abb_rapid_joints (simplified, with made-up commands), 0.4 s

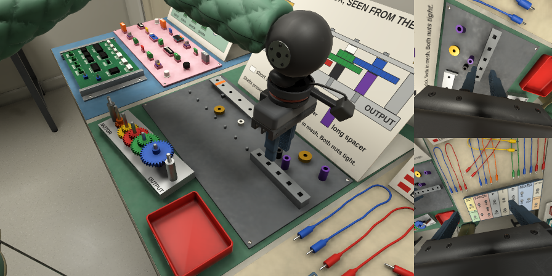R joints 135 67 -109 103 -68 108 -143, 659 -479 282, 0 0 -100, 0 -100 0, 110. L joints 108 12 -98 94 108 -85 -1, 713 -166 80, -1 1 -100, -99 -16 1, 29. Torso joints 483. Camera 421 -437 485, 34 63 -70, 86 -51 -4
T_ROB_R: MoveAbsJ [135.2,67.1,-109.2,103.1,-68.4,108.0,-143.5], v10, fine, tool0;
T_ROB_R: g_MoveTo 110.0;
T_ROB_L: MoveAbsJ [108.4,12.2,-98.3,94.1,107.7,-84.8,-1.0], v10, fine, tool0;
T_ROB_L: g_MoveTo 28.5;
Set_torso [482.6];

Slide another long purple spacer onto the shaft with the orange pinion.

T_ROB_R: MoveAbsJ [135.3,67.0,-109.2,103.1,-68.3,108.1,-143.4], v10, fine, tool0;
T_ROB_L: MoveAbsJ [105.7,5.4,-98.5,80.6,106.0,-85.6,-6.7], v300, fine, tool0;
